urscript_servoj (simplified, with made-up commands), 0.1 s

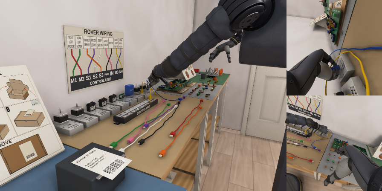R joints 85 82 -90 117 99 -46 13, 464 -275 248, -13 31 -94, 92 39 0, 96, tips 15 -12 123, 21 106 124, 4 106 125, -13 107 122, -28 104 102. L joints 50 8 -54 48 23 -24 -33, 765 66 50, 66 27 -70, -46 89 -8, 2, tips 15 -34 124, 16 -58 125, 7 -45 62, -11 -43 56, -22 -42 51. Torso joints 771. Base. Camera -299 825 335, 80 -54 -25, -55 -83 2
right: servoj([1.4905, 1.4354, -1.5681, 2.0355, 1.7325, -0.8064, 0.2276])
right: rq_move(0)
right: set_thumb([0.015, -0.012, 0.123])
right: set_index([0.021, 0.106, 0.124])
right: set_middle([0.004, 0.106, 0.125])
right: set_ring([-0.013, 0.107, 0.122])
right: set_little([-0.028, 0.104, 0.102])
left: servoj([0.8696, 0.1347, -0.9383, 0.8342, 0.3939, -0.4134, -0.5680])
left: rq_move(249)
left: set_thumb([0.015, -0.034, 0.124])
left: set_index([0.016, -0.058, 0.125])
left: set_middle([0.007, -0.045, 0.062])
left: set_ring([-0.011, -0.043, 0.056])
left: set_little([-0.022, -0.042, 0.051])
set_torso([0.771])
set_base([0.000, 0.000, 0.0000])

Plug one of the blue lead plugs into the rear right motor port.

right: servoj([1.4910, 1.4295, -1.5681, 2.0311, 1.7309, -0.8083, 0.2305])
left: servoj([0.8450, 0.1253, -0.9014, 0.8267, 0.3297, -0.4014, -0.5212])
left: rq_move(255)
left: set_thumb([0.022, -0.068, 0.108])
left: set_index([0.023, -0.023, 0.106])
left: set_middle([0.006, -0.046, 0.062])
left: set_ring([-0.011, -0.044, 0.055])
set_base([0.000, 0.000, -0.0002])
